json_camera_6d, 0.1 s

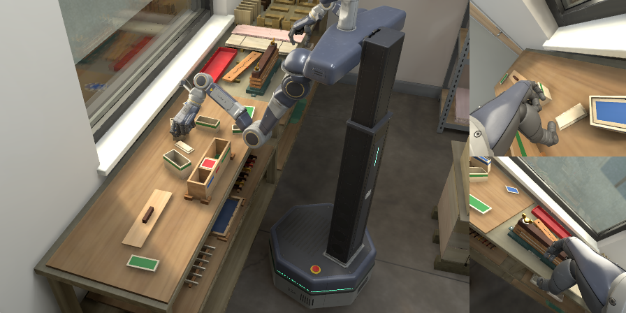R 314 -549 2333, 2 77 64, -97 -15 21, 43, tips 15 17 125, 23 76 125, 7 76 125, -10 41 66, -22 39 60. L -211 -93 2002, 1 77 64, 69 -46 55, 31, tips 15 -14 109, 16 -78 108, 6 -43 74, -10 -40 66, -21 -39 60. Base. Camera 2117, -2 -77 -64
{"right": {"position": [0.314, -0.549, 2.333], "rotation": [-0.257, 0.626, -0.737, -0.966, -0.152, 0.208], "gripper": 0.043, "thumb": [0.015, 0.017, 0.125], "index": [0.023, 0.076, 0.125], "middle": [0.007, 0.076, 0.125], "ring": [-0.010, 0.041, 0.066], "little": [-0.022, 0.039, 0.060]}, "left": {"position": [-0.211, -0.093, 2.002], "rotation": [-0.719, -0.437, 0.541, 0.695, -0.464, 0.549], "gripper": 0.031, "thumb": [0.015, -0.014, 0.109], "index": [0.016, -0.078, 0.108], "middle": [0.006, -0.043, 0.074], "ring": [-0.010, -0.040, 0.066], "little": [-0.021, -0.039, 0.060]}, "base": [0.000, 0.000, 0.000]}

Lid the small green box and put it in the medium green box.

{"right": {"position": [0.314, -0.549, 2.332], "rotation": [-0.257, 0.626, -0.737, -0.966, -0.152, 0.208], "gripper": 0.043, "thumb": [0.015, 0.018, 0.125], "index": [0.024, 0.076, 0.125], "middle": [0.007, 0.075, 0.125], "ring": [-0.010, 0.041, 0.066], "little": [-0.021, 0.039, 0.059]}, "left": {"position": [-0.209, -0.071, 2.033], "rotation": [-0.718, -0.439, 0.540, 0.696, -0.466, 0.547], "gripper": 0.026, "thumb": [0.016, -0.019, 0.107], "index": [0.016, -0.074, 0.107], "middle": [0.006, -0.043, 0.073], "ring": [-0.010, -0.040, 0.066], "little": [-0.021, -0.039, 0.059]}, "base": [0.000, 0.000, 0.000]}
